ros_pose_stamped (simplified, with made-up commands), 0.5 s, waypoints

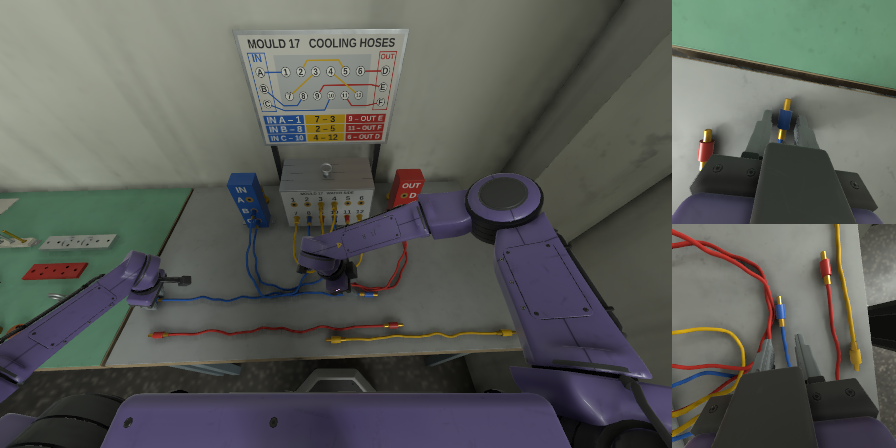R 377 -44 927, 1 -39 -92, -100 -3 0, 31. L 362 546 867, -1 39 -92, 100 3 0, 34. Base. Head 0 52. Camera 124 0 1539, 62 0 -79, 0 -100 0
right_pose: {position: {x: 0.3773, y: -0.0437, z: 0.9267}, orientation: {x: 0.702, y: -0.683, z: 0.144, w: 0.141}}
right_gripper: {position: 0.0315}
left_pose: {position: {x: 0.3623, y: 0.5458, z: 0.8665}, orientation: {x: -0.681, y: -0.705, z: -0.138, w: 0.144}}
left_gripper: {position: 0.0340}
base: {forward: 0.0000, left: 0.0000, turn_left: 0.000}
head: {pan: -0.001, tilt: 0.907}

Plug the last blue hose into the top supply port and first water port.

right_pose: {position: {x: 0.3778, y: -0.0434, z: 0.9265}, orientation: {x: 0.702, y: -0.683, z: 0.144, w: 0.141}}
left_pose: {position: {x: 0.3621, y: 0.5460, z: 0.8698}, orientation: {x: -0.681, y: -0.705, z: -0.138, w: 0.144}}
left_gripper: {position: 0.0000}
base: {forward: -0.0001, left: 0.0000, turn_left: 0.000}
head: {pan: 0.002, tilt: 0.905}
